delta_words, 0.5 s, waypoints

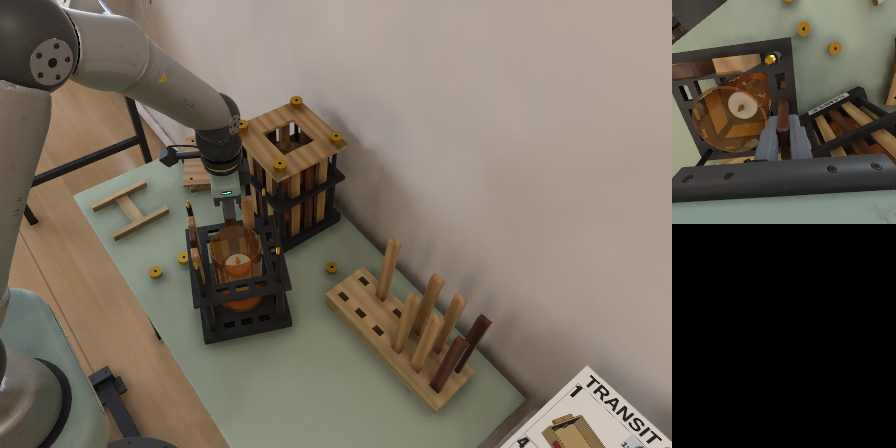R -156 760 635, 0 100 0, -23 0 97, 11. Base. Camera 985, 5 78 62, 100 -6 0

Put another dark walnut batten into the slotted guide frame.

R right 0 tipaway 0 open 11 B500500500
